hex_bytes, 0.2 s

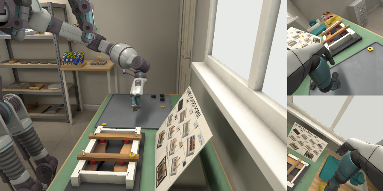R -181 29 422, 0 100 0, 100 0 -5, 119, tips 21 -14 152, 30 130 154, 6 130 155. L -44 475 1018, 0 100 -1, 5 1 100, 16, tips 24 -33 134, 26 -84 135, 9 -54 93. Base. Camera 561, 0 36 93, 100 1 0

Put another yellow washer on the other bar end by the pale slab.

80080080080080080000080080080080080080080080080081BA5686E800800800DC8800800800800800800800800800800800800
